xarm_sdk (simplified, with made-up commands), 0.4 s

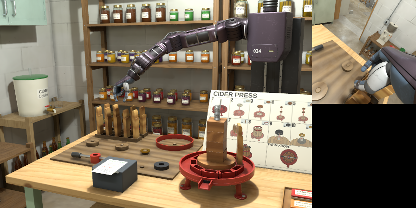R 520 -533 213, 26 9 -96, 40 -92 2, 13, tips 13 21 104, 13 57 105, 5 36 63, -8 34 56, -17 33 50. Base. Camera 1692 448 526, -81 -54 -22, -55 83 -2
arm.set_servo_cartesian([520.5, -533.2, 213.0, 178.8, -15.8, 23.9])
arm.set_gripper_position(136)
arm.move_thumb(12.7, 21.3, 104.4)
arm.move_index(12.7, 57.1, 105.5)
arm.move_middle(5.3, 36.5, 62.7)
arm.move_ring(-8.5, 33.9, 55.8)
arm.move_little(-17.5, 33.1, 50.0)
base.move(0.0, 0.0, 0.0)

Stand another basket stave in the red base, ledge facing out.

arm.set_servo_cartesian([498.9, -627.3, 185.3, 178.8, -17.9, 9.6])
arm.set_gripper_position(139)
arm.move_thumb(13.0, 21.1, 104.8)
arm.move_index(12.6, 57.5, 105.5)
arm.move_middle(5.3, 36.3, 62.0)
arm.move_ring(-8.6, 33.3, 55.5)
arm.move_little(-18.0, 33.1, 50.1)
base.move(0.1, 0.1, 0.0)
